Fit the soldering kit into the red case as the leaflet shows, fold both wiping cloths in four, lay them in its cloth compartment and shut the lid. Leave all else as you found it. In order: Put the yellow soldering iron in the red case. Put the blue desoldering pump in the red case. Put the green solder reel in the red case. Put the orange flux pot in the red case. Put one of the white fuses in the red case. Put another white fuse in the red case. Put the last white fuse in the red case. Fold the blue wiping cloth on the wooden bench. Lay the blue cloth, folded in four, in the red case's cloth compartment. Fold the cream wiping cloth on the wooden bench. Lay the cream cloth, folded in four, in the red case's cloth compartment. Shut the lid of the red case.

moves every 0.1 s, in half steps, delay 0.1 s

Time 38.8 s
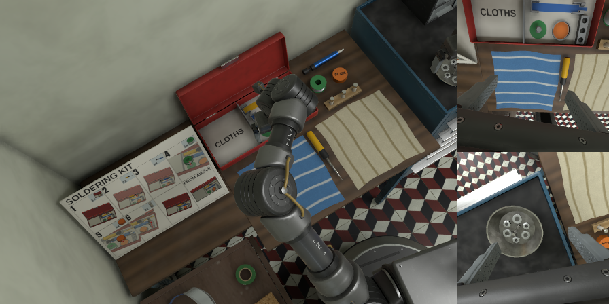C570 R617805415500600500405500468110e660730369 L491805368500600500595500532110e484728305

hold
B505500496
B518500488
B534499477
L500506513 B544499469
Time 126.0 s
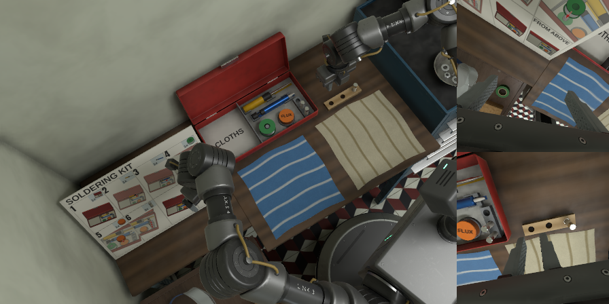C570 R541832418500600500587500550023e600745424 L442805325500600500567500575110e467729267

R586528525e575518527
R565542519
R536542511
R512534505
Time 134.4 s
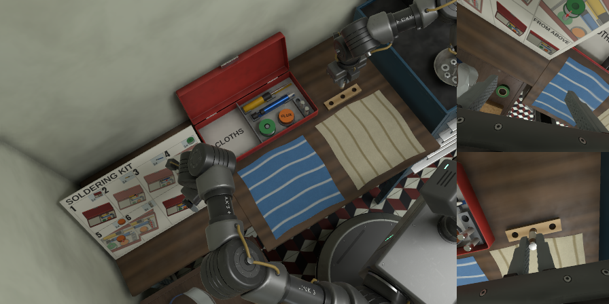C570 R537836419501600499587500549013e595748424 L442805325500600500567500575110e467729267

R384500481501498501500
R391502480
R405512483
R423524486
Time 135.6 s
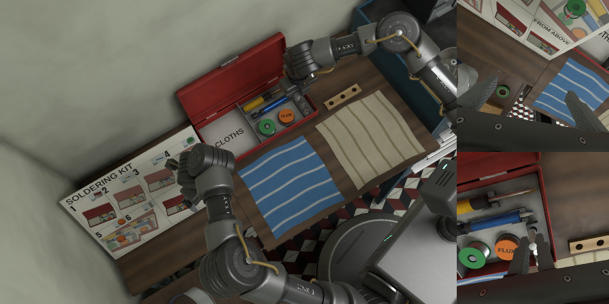C570 R507842414500600500587500550013e567755411 L442805325500600500567500575110e467729267

R501498501
hold
hold
R500500500
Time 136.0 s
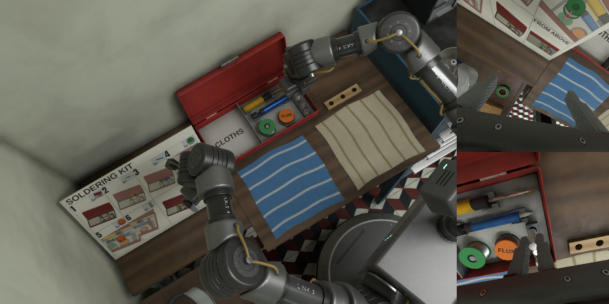C570 R507842414500600500587500550013e567755411 L442805325500600500567500575110e467729267

hold
hold
hold
hold
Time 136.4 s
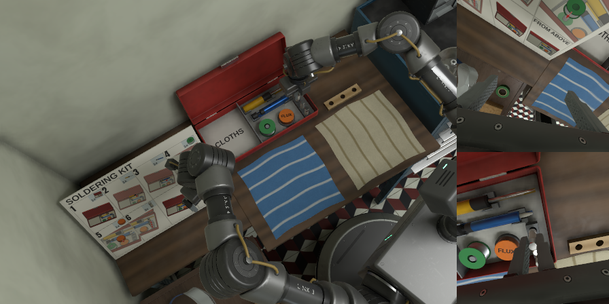C570 R507842414500600500587500550013e567755411 L442805325500600500567500575110e467729267

hold
hold
hold
hold
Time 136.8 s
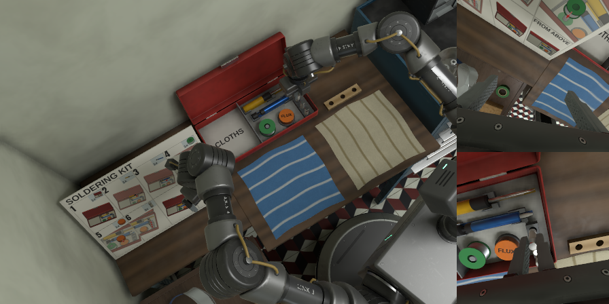C570 R507842414500600500587500550013e567755411 L442805325500600500567500575110e467729267

hold
hold
hold
R500504500
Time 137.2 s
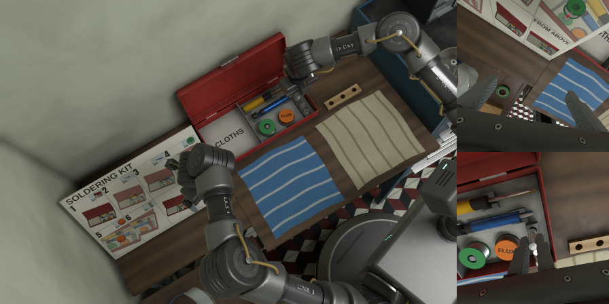C570 R507842414500600500587500550013e567755411 L442805325500600500567500575110e467729267

R501508501
R501512501
R500512500
R500512500
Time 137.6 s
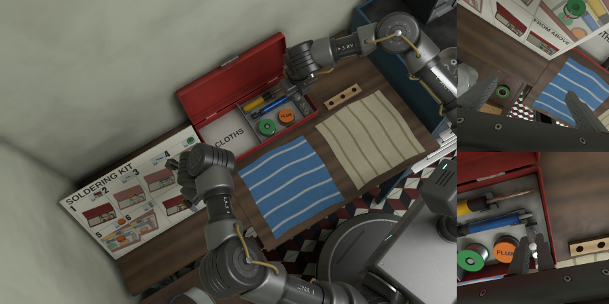C570 R508845415500600500587500550013e567757412 L442805325500600500567500575110e467729267

R500510500
R500510500
R500510500
R500510500
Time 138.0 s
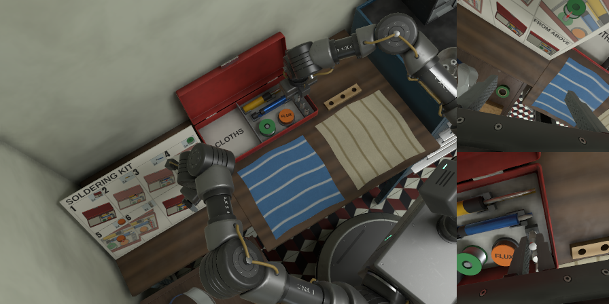C570 R507847415500600500587500550013e567758412 L442805325500600500567500575110e467729267

hold
hold
hold
R500500500500502500510
R500500500500502500507
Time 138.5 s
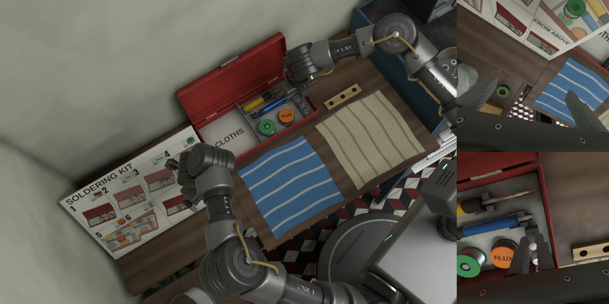C570 R507848415500600500587500550013e566759412 L442805325500600500567500575110e467729267

hold
hold
hold
hold
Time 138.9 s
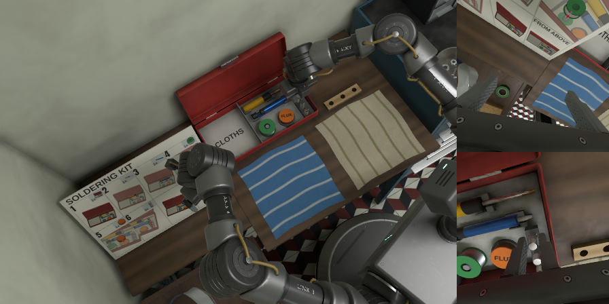C570 R507848415500600500587500549020e566759412 L442805325500600500567500575110e467729267

hold
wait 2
R500488500 L505506493500510500496
R500474497e505476493 L511514482500520500487
R499456484500506500500 L520526466503538500500
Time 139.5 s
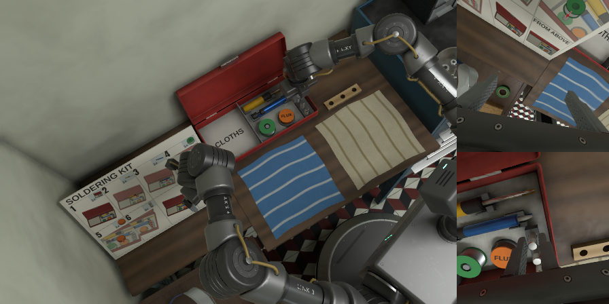C570 R507847415500600500587500549020e566758412 L442805325500600500569500573110e467729267

R499446463500514500505 L527534455504556499475
R496458429500528500500 L533542444504570499500
R494482401497542500509 L534546442503576500466
R492498386496548501500e482490476 L534548442503580500500e477528432
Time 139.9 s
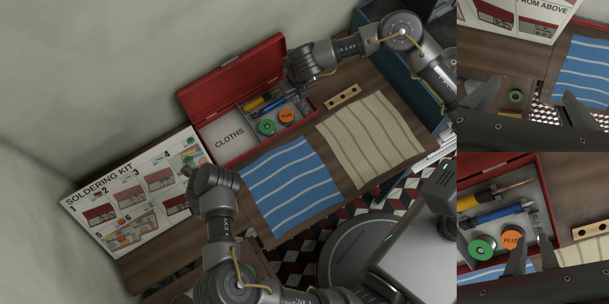C570 R507837404500600500594500535029e566752409 L449814314500600502594499535086e462731251

R494502385497550500504e476488470 L533546444504580499484e478530434
R494500385497552500500 L534546442504578499500
R494498385496552501503e469502468 L534548442503576500491e478542442
R494500385496552501500e465500461 L534552445503572500500
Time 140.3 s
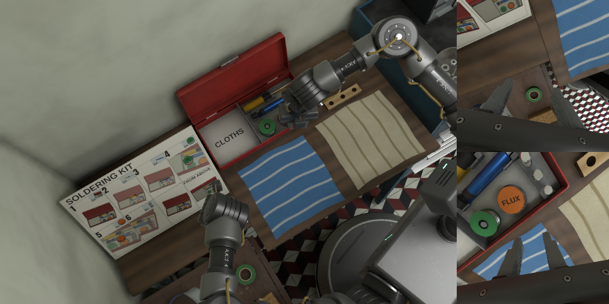C570 R505837379499600498600501498036e560751402 L456824302502600504597499477056e457739237

R492500386494552500504e461504457 L531554451503566500493
R492500386494552500500e461496447 L527562458503558500500
R492500386497552500504e461494441 L522568464501546499500e477552475
R494500388497550500500e460502440 L513556478501526499500
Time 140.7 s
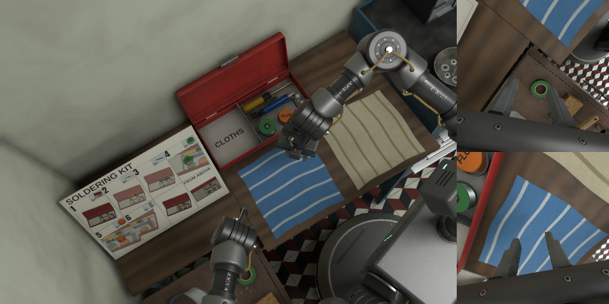C570 R504837357497600496594501465040e554751394 L462835293504600505579500438047e455745231

R492504389496548501500 L505540490
R495514408497540500500 L501520499
R497524430497532500500 L503504500500500500500
R500528457497518500500
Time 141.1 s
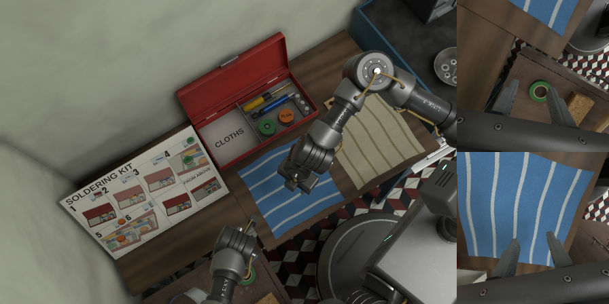C570 R502839335496600496577501436044e545753381 L463844290505600505571500430047e452752230

R499526484499506501503
R500516497
hold
R501500501500500500500
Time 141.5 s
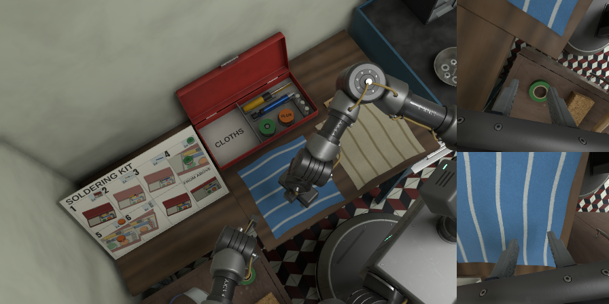C570 R502844329495600495571500430047e542757378 L463844290505600505571500429047e452752229

L500500500
hold
hold
hold
B500500496
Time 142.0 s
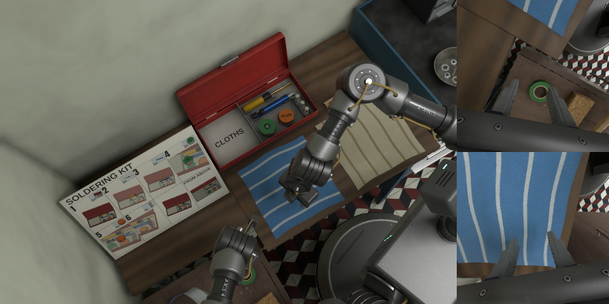C570 R502844329495600495571500430047e542757378 L463844290505600505571500430047e452752229

B500500483
B500500465
R501500504 L501500504 B500500449
B500500441
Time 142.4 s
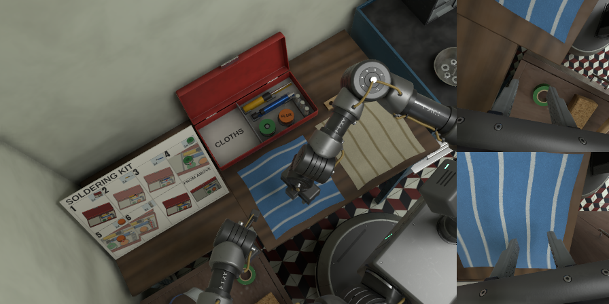C570 R505844335495600496566500425047e551757383 L464844299506600505566500425047e447752243

L502498504 B500500435
L502498501 B500500438
B500500444
B500500458
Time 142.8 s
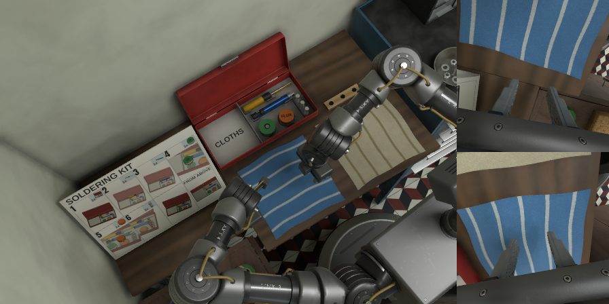C570 R517844352494600497551500414047e571757389 L470844324506600504550500414047e442752271

B500500474
L499500497
R498500496 L499500495
hold
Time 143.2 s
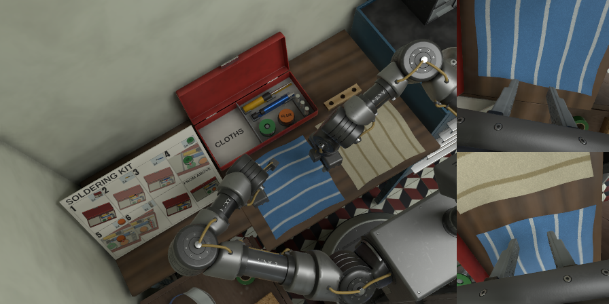C570 R522844357494600497545500410047e576757390 L473844332506600503544500410047e442752279

hold
hold
R503508502 L503508499
R504520500500498500500 L505520496500498500500e493522505
